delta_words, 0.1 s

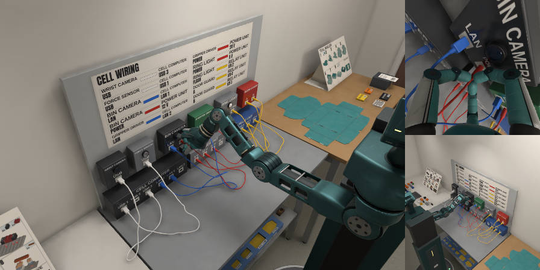R -67 803 978, -50 71 50, 35 -35 87, 7, tips 0 -12 136, 10 6 134, -10 6 136. Base. Camera 976, 1 61 79, 100 -1 0

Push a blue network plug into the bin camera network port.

R right 4 up 4 near 4 tipaway 0 open 19t500490500i508505502m491505500 B500500500
